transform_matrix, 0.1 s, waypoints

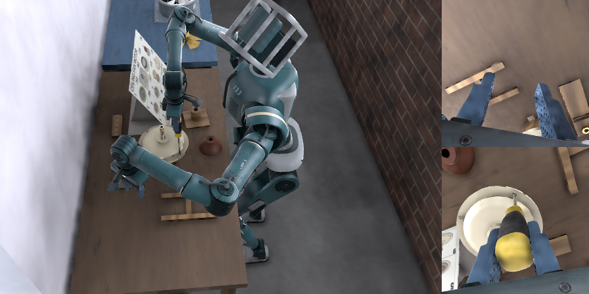R 338 87 267, 0 1 -100, 10 99 1, 29. L 455 391 281, 0 -1 -100, 82 -58 1, 46. Base. Camera 221 1126 1371, -3 -64 -76, -100 1 3
right matrix: -0.995 0.102 0.003 0.338 0.102 0.995 0.012 0.087 -0.002 0.013 -1.000 0.267; gripper: 0.029
left matrix: 0.579 0.815 0.002 0.455 0.815 -0.579 -0.008 0.391 -0.005 0.006 -1.000 0.281; gripper: 0.046
base: 0.000 0.000 0.000

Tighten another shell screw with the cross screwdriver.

right matrix: -0.930 -0.368 0.003 0.337 -0.368 0.930 0.007 0.088 -0.006 0.005 -1.000 0.267; gripper: 0.000
left matrix: 0.580 0.815 0.002 0.455 0.815 -0.580 -0.008 0.390 -0.005 0.006 -1.000 0.282
